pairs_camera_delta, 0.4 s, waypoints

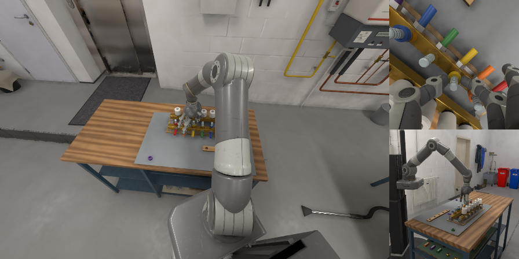R -8 -46 1022, 3 62 78, -83 45 -33, 20, tips 0 -22 176, 30 98 175, 0 21 178, -30 98 175. Base. Head -22 51. Camera 862, 0 -63 -77

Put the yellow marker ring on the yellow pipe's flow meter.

position x=+0 y=+0 z=+0 rotation rx=-0.1 ry=+0.2 rz=+0.7 grip=+7 thumb thumb_x=+0 thumb_y=-4 thumb_z=+0 index index_x=+0 index_y=+0 index_z=+0 middle middle_x=+0 middle_y=+4 middle_z=+0 ring ring_x=+0 ring_y=+0 ring_z=+0 | base forward=+0 left=+0 turn_left=+0.0
